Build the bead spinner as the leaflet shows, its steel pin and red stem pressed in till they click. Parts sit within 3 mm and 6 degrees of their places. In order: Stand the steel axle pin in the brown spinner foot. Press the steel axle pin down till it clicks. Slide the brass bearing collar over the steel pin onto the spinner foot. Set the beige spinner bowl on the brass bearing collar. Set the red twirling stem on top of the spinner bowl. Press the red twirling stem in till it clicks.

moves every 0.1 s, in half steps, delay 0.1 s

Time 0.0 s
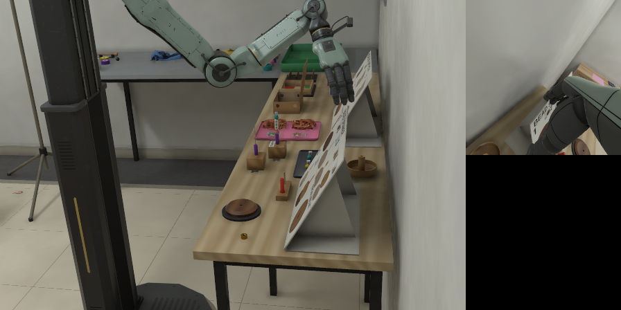C523 R573629666517599501505500400115t519487648i527625649m505626650r484626645e481611685

hold
Rm500498500
Ri497500500m500477498r500488501
Ri495500500m501448482r500451492
Ri493500499m502436455r502430465
Rm502453450r503440438
Rm502480464r504472445
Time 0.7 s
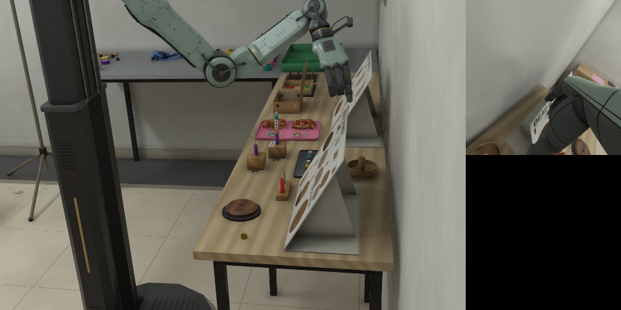C523 R573629666517599501505500400086t519487648i521622649m506563619r484563624e481611685

hold
Rm500498492r500500491
Ri500501500m500500494
R498492500498494500500t500503501i500497500m500500496
R498480500496486500500t500507501i500494500r500500499
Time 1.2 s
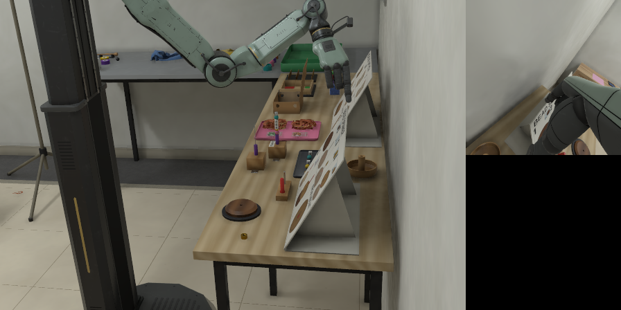C523 R573629666517599501506500400081t520487648i520621650m508553590r487548580e481611685

R490470499492476497500t500510501i500491500
R478466498490468497500t500511500i500490500
R466474497488464499500t500510500i500490500
R458490497488464499500t500510500i500489498
R456504497488464499500t500510500i500489492
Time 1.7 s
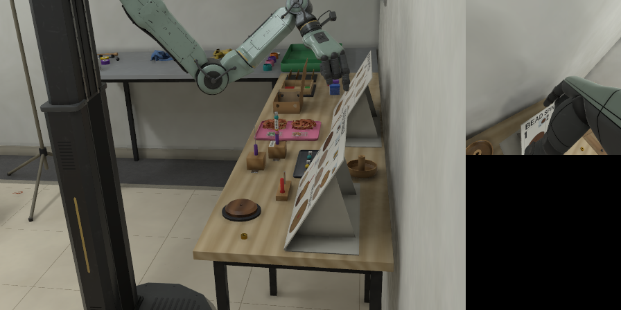C523 R567622665518598497532491406058t520502649i520606650m508553590r487548580e474616684

R456510495488464499500t500510495i501490486
R458514495488464499500t501511488i502491483
R458518497488464499500t501510484i502492488
R460522497488464499500t501507487i501491495
R462524497488464499500t501507491i501490499
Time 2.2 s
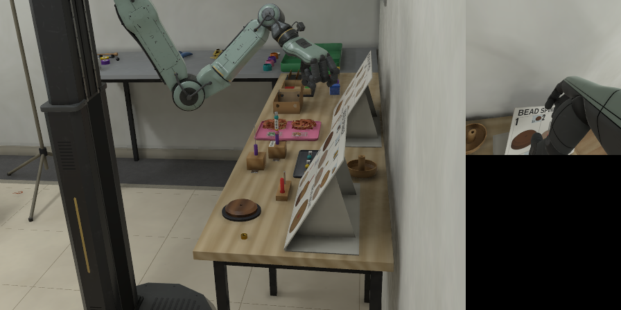C523 R556625664521597492562481424032t521519635i522588631m508553590r487548580e455627681

R464524497488464499500t501508495i501493500
R464524497488466501500t501510498i501495500
R464526497488466501500t500508499i500496500
R466528497488464501500t500504500i500497500
R468530498488464501500
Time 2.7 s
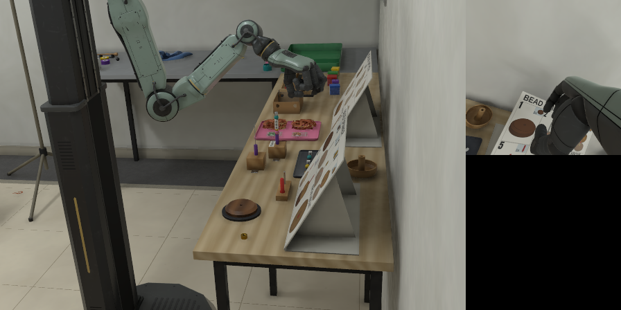C523 R546632663524596488584473453015t522532629i523578631m508553590r487548580e435633677

R470528498488464499500t500501500
R472530498488464499500t500503500
R472532498486466501500t500502500
R474534500486466501500t500501499i500497499m500500499r500500499
R476534500486464501500t500501500i500499500m500499500r499500500
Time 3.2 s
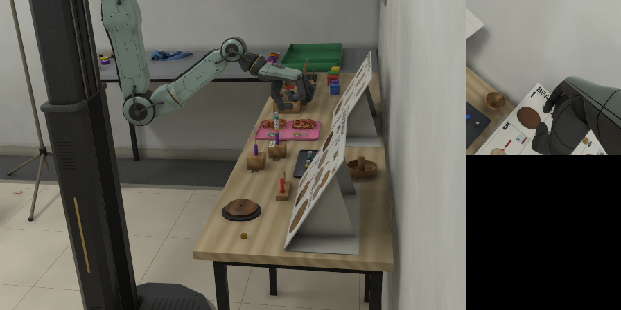C523 R538640663528595485595470487012t522534629i523577631m508553590r487548580e418634675

R478534498486464503500t500501499i500498499m500500499r499500500
R478534498486466503500t500501500i500501500m500500501r500500501
R480536500486466501500
R484538501486466501500
R486538499486466503500
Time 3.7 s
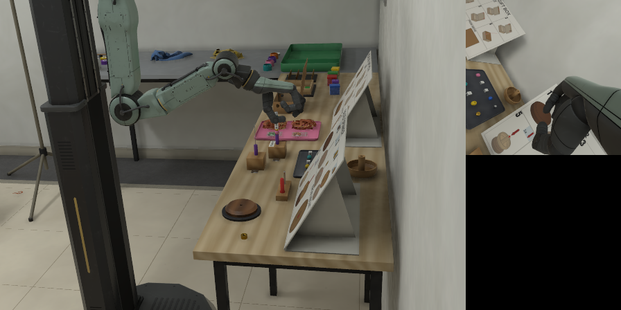C523 R532650663532593482593472523010t522535628i524577630m508552590r486548580e408634677

R488538499486464503500
R490538499486464503500
R492540501484466503500
R494540502484466501500
R494540502484466501500
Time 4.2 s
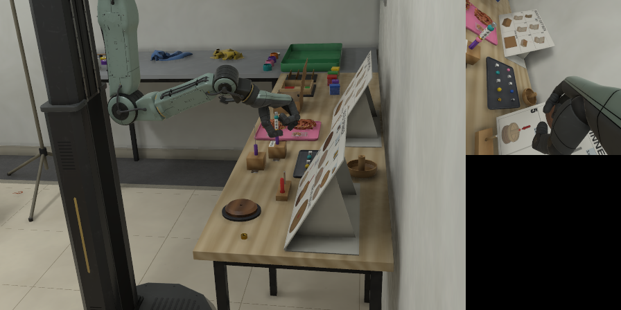C523 R530660663537591479580480556010t522536629i524577630m508552590r487548580e407634678

R498532500486470503500
R500524500490478503500
R500514500494488502500
hold
hold
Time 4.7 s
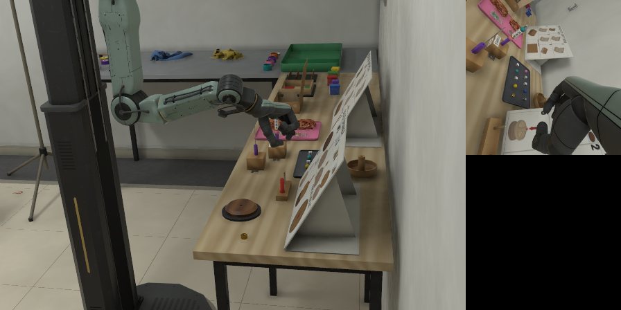C523 R529667663540589478567488573010t522536629i524577630m508552590r487548580e410634678

hold
R500504500
R500524498
R498548498
R496570500
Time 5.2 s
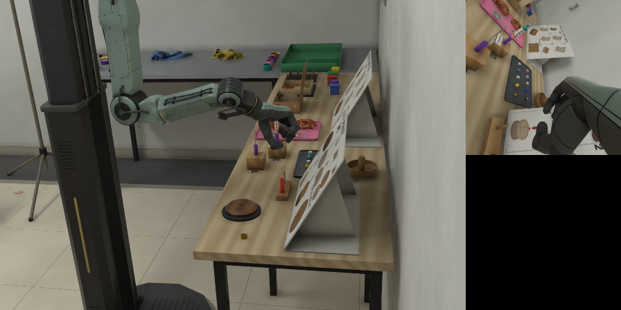C523 R529671663540589478567488573010t522536629i524577630m508552590r487548580e409634678

R496580500
R498568500
R500546500
R500524500
hold
